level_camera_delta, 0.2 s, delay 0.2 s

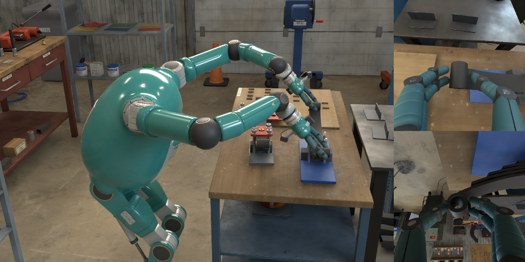R 399 731 1417, 65 75 -11, 15 1 99, 39, tips 0 -31 146, 12 26 147, -12 25 146. L 464 734 1839, 66 75 -10, -16 0 -99, 38, tips 0 28 145, 12 -27 147, -12 -26 147. Base. Camera 886, -1 41 91, 100 4 0

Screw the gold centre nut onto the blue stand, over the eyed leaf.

R500500500500500500501t500501499i500502499m500502500 L501500502500500500502t500500500i500499500m500498500 B500500500
